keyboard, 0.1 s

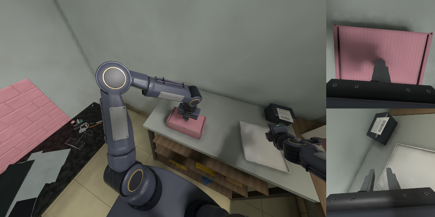R 573 503 306, 44 52 73, 30 68 -67, 28. L 141 537 391, 7 99 15, 90 0 -43, 0. Base. Camera 619, 0 74 67, 100 0 0

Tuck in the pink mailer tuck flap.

R> d12 f2 w1 i3 e1 j1
